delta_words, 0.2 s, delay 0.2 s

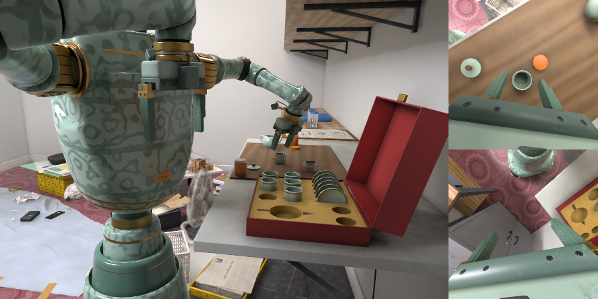R -88 102 592, 0 100 0, 63 0 78, 110. L 224 278 1256, -23 92 33, 82 0 57, 64. Base. Camera 362, 0 23 97, 100 -1 0

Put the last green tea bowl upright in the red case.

L down 30 away 1 tipaway 0 B500500500
